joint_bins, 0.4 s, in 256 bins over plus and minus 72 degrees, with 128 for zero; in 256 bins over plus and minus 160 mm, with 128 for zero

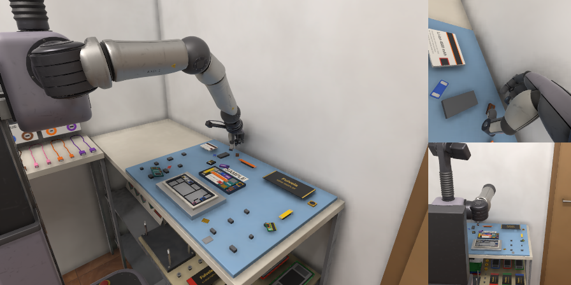R joints 97 8 23 64 -10 -6 -29, 620 -56 42, -3 1 -100, 88 47 -2, 20, tips 14 16 91, 14 62 91, 6 36 62, -8 34 55. Torso joints 795. Base. Camera -28 -756 486, 56 72 -40, 78 -62 -2

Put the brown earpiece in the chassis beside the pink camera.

107 141 162 106 110 105 90 65 128 128 128 128 128 128 128 128 128 128 128 128 128 128 128 128
